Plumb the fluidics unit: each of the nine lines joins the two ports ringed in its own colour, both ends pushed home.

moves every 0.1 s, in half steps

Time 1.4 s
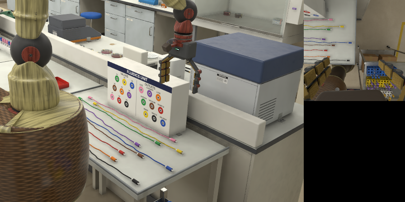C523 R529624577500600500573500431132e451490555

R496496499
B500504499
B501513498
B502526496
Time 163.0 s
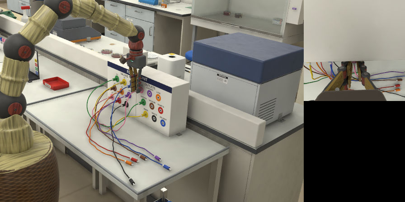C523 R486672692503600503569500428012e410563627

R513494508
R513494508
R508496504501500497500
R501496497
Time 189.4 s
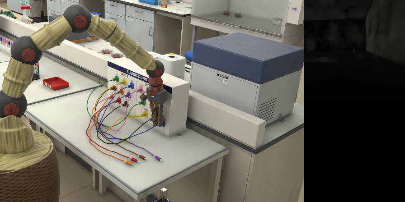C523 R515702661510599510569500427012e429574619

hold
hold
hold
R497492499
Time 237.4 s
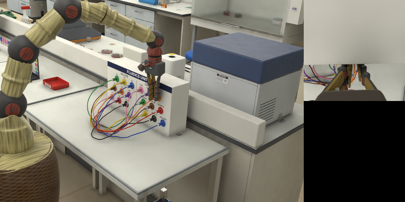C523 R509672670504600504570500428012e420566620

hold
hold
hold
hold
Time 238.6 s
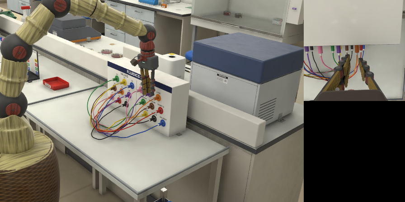C523 R500663667509599508569499428025e410559615

R415444478530500469540
R413448479534500463540
R411454479534502463540
R413458480533502466540
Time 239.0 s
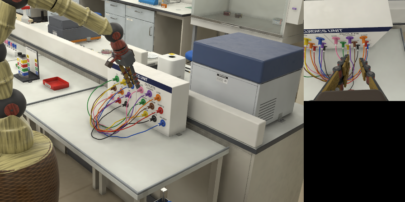C523 R484654663531591528568499427029e379550597

R418462483532500468540
R425462483530500469534
R425462479525500475500
R423462477519500481500
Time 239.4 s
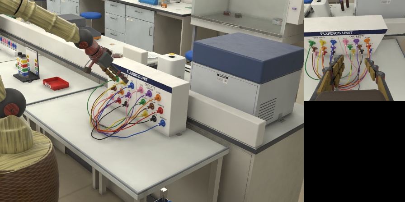C523 R466646658551572547568500426066e351552583

R432466480511500488500
R451478487
R475488494
R492496496
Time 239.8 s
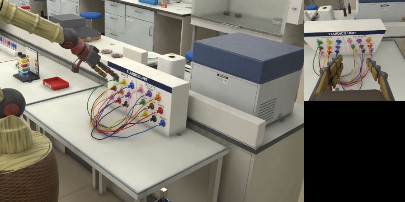C523 R457642656554568549568499426070e337556574

R499496498501500502500
hold
hold
hold
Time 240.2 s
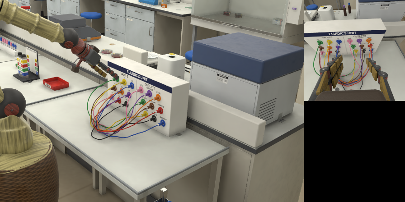C523 R457642656554568549567500426070e337556574

hold
hold
hold
hold
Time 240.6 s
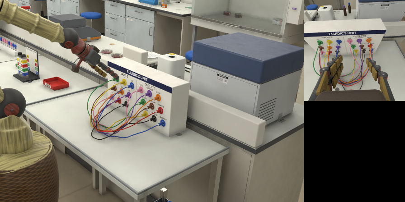C523 R457642656554569549567500426070e337556574

hold
hold
hold
hold
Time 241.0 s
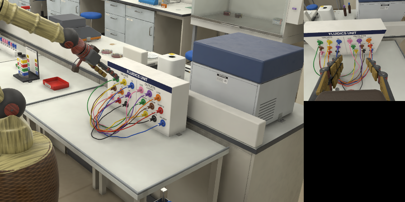C523 R457642656554569549567500426070e337556574

hold
hold
hold
hold
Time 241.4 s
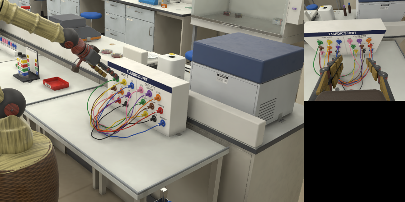C523 R457642656554569549567500426070e337556574

done
